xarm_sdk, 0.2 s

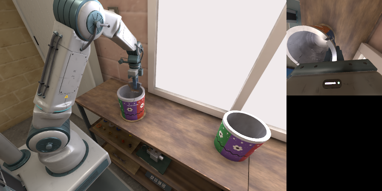R 530 16 154, -5 -2 -100, 93 36 -6, 13. Camera 35 -432 579, 63 50 -60, 61 -80 -2
arm.set_servo_cartesian([530.4, 15.8, 154.4, -176.8, -0.3, 111.0])
arm.set_gripper_position(97)

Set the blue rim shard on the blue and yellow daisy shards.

arm.set_servo_cartesian([525.4, 14.9, 151.3, -176.8, -0.2, 111.0])
arm.set_gripper_position(0)
